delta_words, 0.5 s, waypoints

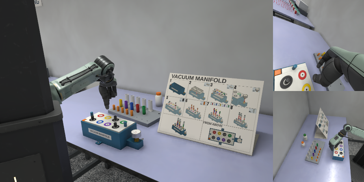R -172 406 1085, 0 100 7, -3 -7 100, 14, tips 19 33 148, 20 79 150, 8 53 89, -13 49 79. Base. Camera 545, -2 31 95, 100 6 0

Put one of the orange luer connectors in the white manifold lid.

R right 113 down 41 away 103 cw 19 open 1t500500500i499501500m500500500r500500500 B500500500
